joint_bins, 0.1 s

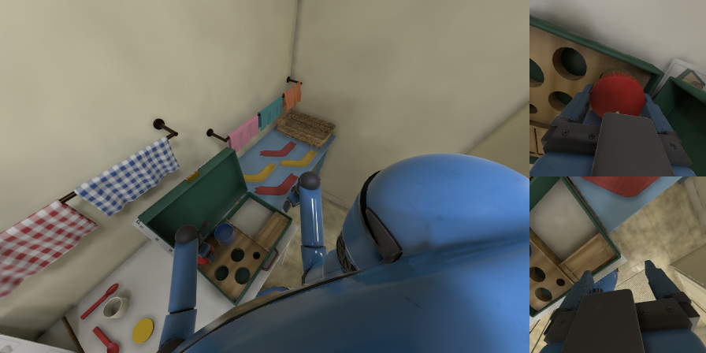R joints 29 -4 122 5 -110 -27, 392 -365 204, 17 0 -99, 0 -100 0, 94. L joints -20 3 94 0 -97 145, 433 87 85, 0 0 -100, 82 57 -1, 86. Torso joints 785. Base. Head -29 51. Camera 97 -37 925, 55 -31 -78, -49 -87 0

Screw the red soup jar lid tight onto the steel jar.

128 128 128 128 128 128 255 128 128 128 128 128 126 207 128 128 128 128 128 128
